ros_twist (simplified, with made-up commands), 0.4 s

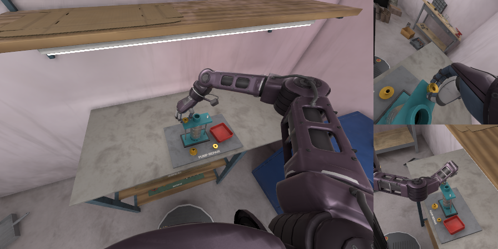R 492 -50 1094, 0 0 -100, -20 98 0, 19, tips 14 23 104, 20 55 105, 5 55 105, -8 35 47, -18 35 43. Base. Head -7 52. Camera 126 -12 1522, 62 -7 -78, -12 -99 0

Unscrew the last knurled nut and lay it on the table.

twist: {linear: {x: 0.001, y: 0.002, z: 0.002}, angular: {x: 0.01, y: 0.00, z: 0.16}}
gripper: {position: 0.004}
thumb: {thumb_x: 0.000, thumb_y: 0.000, thumb_z: 0.000}
index: {index_x: 0.000, index_y: 0.000, index_z: 0.000}
middle: {middle_x: 0.000, middle_y: 0.000, middle_z: 0.000}
ring: {ring_x: 0.000, ring_y: 0.000, ring_z: 0.000}
little: {little_x: 0.000, little_y: 0.000, little_z: 0.000}
cmd_vel: {linear: {x: 0.000, y: 0.000}, angular: {z: 0.000}}
head: {pan: 0.00, tilt: 0.00}
